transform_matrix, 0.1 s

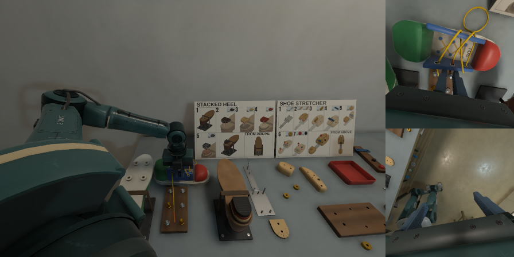R 268 -398 400, 0 0 -100, 0 -100 0, 110. L 356 377 82, 0 0 -100, 67 -74 0, 14. Base. Head 43 34. Camera 94 60 587, 60 56 -56, 68 -73 0
right matrix: 1.000 0.000 0.000 0.268 0.000 -1.000 0.000 -0.398 0.000 0.000 -1.000 0.400; gripper: 0.110
left matrix: 0.741 0.671 0.002 0.356 0.671 -0.741 -0.004 0.377 -0.001 0.004 -1.000 0.082; gripper: 0.014
base: 0.000 0.000 0.000
head: 0.749 0.600

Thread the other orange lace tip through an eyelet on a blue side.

left matrix: 0.742 0.671 0.004 0.356 0.671 -0.742 -0.004 0.377 0.000 0.006 -1.000 0.071
